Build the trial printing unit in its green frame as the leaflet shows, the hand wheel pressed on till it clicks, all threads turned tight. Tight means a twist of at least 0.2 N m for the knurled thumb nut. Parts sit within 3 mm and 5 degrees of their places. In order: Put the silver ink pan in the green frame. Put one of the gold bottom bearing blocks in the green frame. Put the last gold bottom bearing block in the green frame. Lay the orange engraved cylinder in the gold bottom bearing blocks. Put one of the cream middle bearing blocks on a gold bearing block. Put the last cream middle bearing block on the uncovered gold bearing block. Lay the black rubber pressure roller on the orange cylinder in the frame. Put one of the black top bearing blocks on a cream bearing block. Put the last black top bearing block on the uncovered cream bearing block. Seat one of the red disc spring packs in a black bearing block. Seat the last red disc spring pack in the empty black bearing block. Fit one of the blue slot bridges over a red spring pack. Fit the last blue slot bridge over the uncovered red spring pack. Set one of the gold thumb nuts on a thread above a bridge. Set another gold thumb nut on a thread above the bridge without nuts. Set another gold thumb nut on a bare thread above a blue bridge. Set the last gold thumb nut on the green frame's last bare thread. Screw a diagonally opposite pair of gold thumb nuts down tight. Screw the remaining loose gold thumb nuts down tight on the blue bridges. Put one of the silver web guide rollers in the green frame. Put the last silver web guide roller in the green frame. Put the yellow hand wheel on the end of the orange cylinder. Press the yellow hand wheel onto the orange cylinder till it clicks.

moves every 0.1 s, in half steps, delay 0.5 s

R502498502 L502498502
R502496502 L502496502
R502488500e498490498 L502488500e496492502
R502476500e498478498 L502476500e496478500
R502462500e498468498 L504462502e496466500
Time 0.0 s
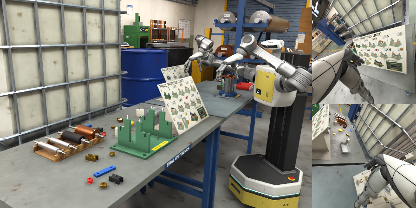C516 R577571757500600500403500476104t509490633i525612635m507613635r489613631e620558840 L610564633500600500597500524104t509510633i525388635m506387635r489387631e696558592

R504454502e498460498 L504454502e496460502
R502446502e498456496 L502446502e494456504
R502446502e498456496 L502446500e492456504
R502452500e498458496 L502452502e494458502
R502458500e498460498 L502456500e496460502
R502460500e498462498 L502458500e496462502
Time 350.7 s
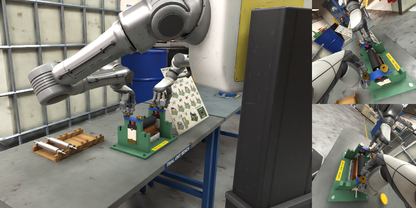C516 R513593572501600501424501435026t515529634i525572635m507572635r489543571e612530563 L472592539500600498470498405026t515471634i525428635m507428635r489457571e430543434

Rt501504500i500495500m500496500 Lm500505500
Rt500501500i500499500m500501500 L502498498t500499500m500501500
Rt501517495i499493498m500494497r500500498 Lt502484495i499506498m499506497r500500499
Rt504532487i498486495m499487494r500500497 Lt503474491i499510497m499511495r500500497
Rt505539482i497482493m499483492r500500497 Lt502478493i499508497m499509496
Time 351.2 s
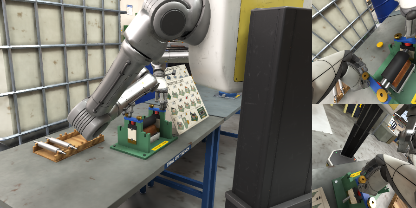C516 R513593572499600499512499401024t515530634i525571635m507571635r489543571e582523560 L472593539501600501562500422025t515470635i525429635m507429635r489457571e455568440

R502498496500508500500t504536483r500500497 L502496498500508500500t502476492i499510497m500510496r500500497
R502498496500550500500t504536484i497482493r500500497e544508513 L500498500500548500500t502473490i498511496m500512495r500500497e447464476
R504498496500594500500t504534485m500485494r500500497 L500498500500594500500t503471489i498512496r500500497
R504498496500620502500t503532486i498483494m500486494r500500497 L502496498500620500500t503470488r500500497
R504498498500626502500t503530488i498485495m500488496r500501497 L502496498500624498500t503468487i498513495m499513494r500499497
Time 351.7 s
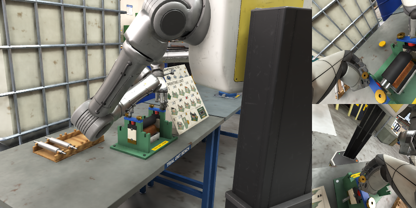C516 R513593572500600500515500401017t516534634i526567635m506567634r489543569e580522559 L472593539500600500564500423017t516467634i525433635m506434634r489457569e456569441

R504498498500624502500t502528489i498487496m500490496r500501497e628528504 L502496500500622498500t503467486i498514495m499514493r500499497
R504500498500622502500t502524491i498488496m500491496r500501497e610534492 L502498500500620496500t503470488i498513495m499513494r500499497
R502500496500620504500t501522492i498489496m500491496r500501498e589570465 L500498500500618496500t502471489i498512496
R502500496500618504500t501521493i498490497m500492497 L500498500500616498500t502473489i497511496m500511495r500499498e471410579
R502498496502620504500t501521493r500502499e530608429 L500496500498618498500t502474490i497510496
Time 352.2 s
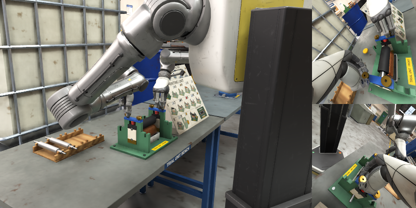C516 R513593572501600501451501413016t516534634i526567635m506566634r489543565e597526563 L472593539498600499504499400017t516466634i526434635m507434635r489457565e441557434

R500498496502624502500t501522493i498489497 L502496500498622498500t501475491m500510496r500498499
R500500496504626502500t501522492m500491496 L502496500498626498500t501475491i498512496m499511495
R498498498504626500500t501523492i498489496 L502496500498626498500t502474490i498513496m499512495
R500498498504628500500t501523492 L504496500496626500500t502473490m499513495
R500498498502624500500t501520493i499491497m500493497e388550428 L504496500496622500500t501477491i498512496m500511495
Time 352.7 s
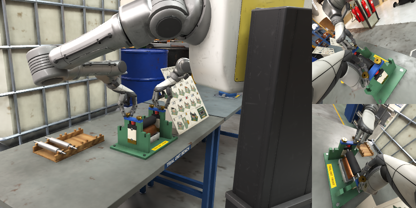C516 R513593572502600499400502500017t516534634i526568635m506567634r489545561e623539558 L472593539498600500415498447017t516466634i526433635m507434634r489455561e424528443

R500498498504588498500t500509498i500497499m500497499 L504496500496586502500t500490497i500505498m500505498
R500496498504540498500t500501500i500501500m500501500 L504496500498540502500t500501500i500499500m500499500
Rt500499500
R500498498i500501500m500501500 Li500499500m500499500
Ri500501500m500501500 Lt500500499i500499500m500499500
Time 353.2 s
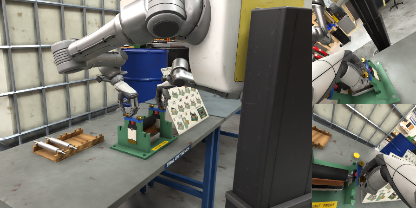C516 R513593572499600498455501589017t516533634i525567635m506566634r489547560e612564537 L472593539500600501414499551017t516466634i525433635m506433635r489453560e432523470

Rt500499499i500503500m500502500 Lt500501500i500498500m500498500
Rt500498499m500503500 Lt500502500i500498500
hold
Rt500499500m500501500 Lm500499500r500501502
R502498498500496500500i500501500r500498504 L502498498500496500500t500501500m501499500r500502505
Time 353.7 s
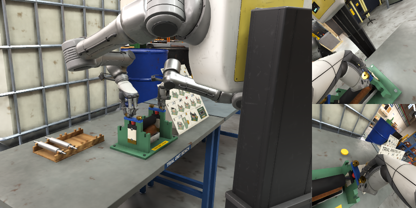C516 R513593572500600500482500598021t515531634i526568635m506568635r489547560e602568531 L472593539500600500431500573021t515468634i525431635m506432635r489453560e438522478

R502496500500460500500m500501500r500499506 L502496498500460500500m501498500r500501506
R502494500500414500500r500499506e578468553 L502494498500414500500r500501506
R504494498498384500500r500499506 L502494496500384500500r500501506
R504494496498374502500 L502496496502376500500e449508396
R504496498498374502500r500499503 L500498496502376500500r500501503
R504496500498374504500r500499502 L500498498504376498500
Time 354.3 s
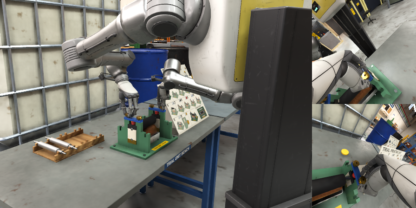C516 R513593572500600500478500598026t515529634i526572635m506571635r489545562e602567531 L472593539500600500429500570025t515470634i525429635m506429635r489455564e438522478

R504496502496376504500 L502498498504376498500e481534395
R504494502496380502500e474396569 L504498498504380498500e507570402
R502494502496380502500 L504498496504380498500
R500494498494376502500 L504498496506378500500e558620436
R500494496494376502500 L504498498506376502500
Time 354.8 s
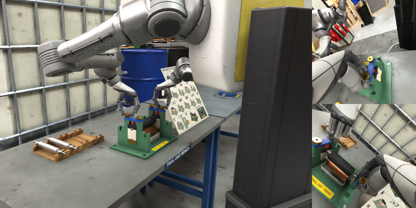C516 R513593572502600501405502532027t515529634i526572635m506572635r489544570e621553548 L472592539498600498403497477026t515471634i525429635m507428635r489456571e426524457

R500494496496374500500 L504498500504374502500
R500496498498374500500 L504500500504374502500
R500498496498376498500t500499500 L504502500502376504500t500501500i500499500
R500498496498408498500t500503500i500496500m500497500 L506502498500408504500t500497500i500502500m500504500
R502498496500456496500 L506498498500456504500i500503500
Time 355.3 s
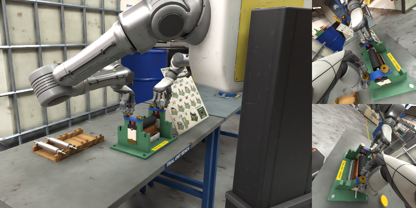C516 R513593572500600501427501432027t515529634i526572635m506572635r490543571e614531563 L472592539500600498474498404026t515471634i525429635m507428635r489457571e429541435

Ri500495500m500496501 Lt500501500m500504500
R504498496500498498500t500503501i500501500m500496501 Li500503500m500504500
Rt500498500m500496500 Li500503500
Rt501511497i499494498m500496498r500500499 Li500504500m500499500
Rt502525491i498486496m500490495r500500497 Lt501489498i499504499m500505498r500500499
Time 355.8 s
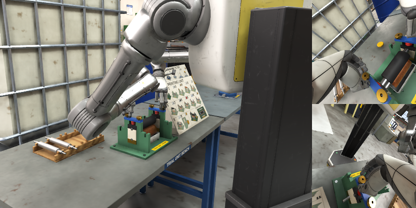C516 R513593572499600499513499401025t515530634i526571635m506571635r490543571e583523560 L472593539501600500563499422025t515470634i525429635m507429635r489457571e454567440

Rt502523492 Lt503472491i498511496m499512494r500500497
Rt502521493i498489497r500500497 Lt505459482i497518492m499520490
R504498496500502500500t502524491i498487496m499489495r500500497 Lt504465485i498517493m499517492r500500497
R502498498502536500500t502526490m499488494r500500497 L502498500500534500500t502472490i498514495m499514494r500500497e463476483
R502498498502582500500t502527490r500500497 L502498500500582500500t502473490r500500497
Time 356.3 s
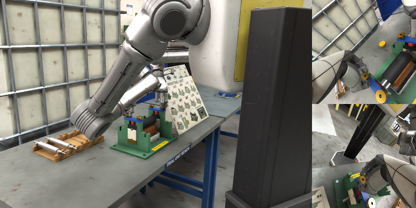C516 R513593572500600499515499401019t516532634i526568635m506567635r490543571e580522559 L472593539500600500564500423023t515472634i526433635m507432635r489457571e456568441

R504498498500614500500t503529489i497485495m500488495r500501497e623528524 L502498500500614500500t503471489r500500497
R504498498500624502500t503531487i496484494m500488494r500501497 L502498498500624500500t503469488r500499497
R504498498500626502500t503531487r500501497 L502498498500624498500t503468487i498514495m499514494r500499497
R506498498500624504500t503529488i497485495m500489495r500501498 L502498498500620496500t503470488r500499497
R504498496500620504500t502527489i498486495m500490496e599560473 L500498498500618496500t502471489i498513495m500513494
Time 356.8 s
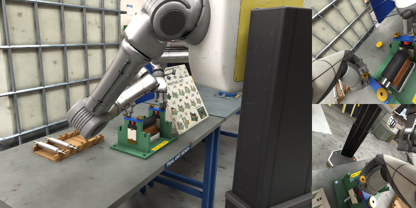C516 R513593572501600500498500400016t516534633i527567635m506566634r490543566e583523560 L472593539499600500551500414017t516468633i526435634m507435634r489456567e453567439

R504498496500618504500t502526490r499502499e572590448 L498498498498618496500t502473490i497512496m501512495r500499498e462398575
R502498496502620504500t502524491i497487495m500490496 L500498500498618498500t502474491
R500498496502624502500t501523492m500491496 L502498498498622498500t501475491m500512495r500498499
R500498494502626502500t501522492 L502498498498624498500t501476492
R498498496504626500500t501522493i497488496 L502498498498626498500t501477492i498512496m499512495
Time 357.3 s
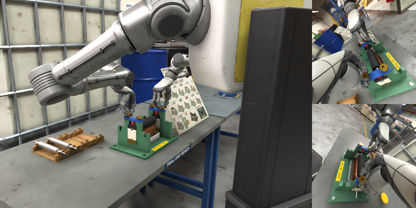C516 R513593572502600500411502454016t516534633i526567635m506566634r489545561e614530563 L472593539498600500449499414016t516467633i526434635m505435634r489455562e428540435

R498498496504626500500t501522492 L502498498496626498500t501477492m499511495
R498498498504626498500t501524492i497487496 L502498498496626500500t501477492
R500498496502602498500t501524491i498488496 L502496500496600502500t501477492
R500496496502554498500t502526491i498487496 L502496500498552502500t501476492
Rt502526490 Lt501476492m500512495
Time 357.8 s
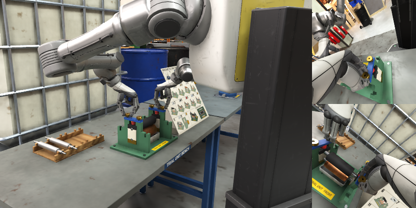C516 R513593572500600498417501556016t516534633i526567635m506566634r489546560e622554547 L472593539499600501400499503017t516467634i525434635m507435635r489453560e426524457

Rt501526490 Lt500476491i498513495
Rt501525490 Lt500479493i499511496m500510496
Rt501524491 Lt499484495i499509497m500508497
Rt501524491 Lt499484495
Rt501524491 Lt499484495
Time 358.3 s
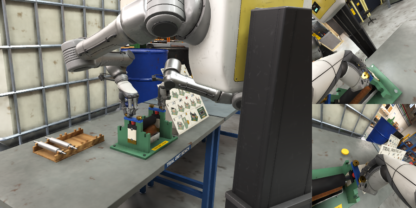C516 R513593572499600499482501598017t516533634i526567635m506566634r489546560e602568530 L472593539500600501431500572017t516467633i525433635m506434635r489453560e437522478

Rt501524491 L500498500t499484495i498508497
Rt501524492m500491497 Lt499484495
Rt501523492 Lt499482494i498510497m500510496
Rt501523492 Lt499477492i498513496m500512494
Rt500518494i498490496m500493497 Lt500481494i498510497m500510496
Rt500506498i499497499m500498499 Lt500494499i499503499m500503499
Rt500499500i500501500m500501500 Lt500501500i500499500m499500500
Lm500499500
Ri500501500m500501500 Lt500501500i500499500
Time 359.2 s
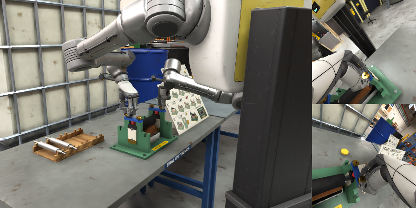C516 R513593572500600499482501598017t516534634i526567635m506566635r489546560e601568530 L472593539500600500431500572017t516467633i526433635m507434635r489453560e438522478

Rt500500499i500501500m500501500 Lt500501500m500499500
Rt500498500i500503500m500503500 Lt500502500i500498500m500499500
Rt500497500 Li500498499m500499499
Lm500499499
Rt500499500i500501500m500501500r500499503 Lt500499500i500500499
R502498500502492500500r500499506 L502496496500492500500t500499500i500501500
R502496500500452500500m501501500 L502494496500452500500e481502473
R502494500500406500500r500499506e584464559 L502494498500406500500
R504494498500380502500r501499505 L502496498500382500500t500501500m500498500r500501503
R504494498498374502500i499500500r501498504 L502496498502376500500
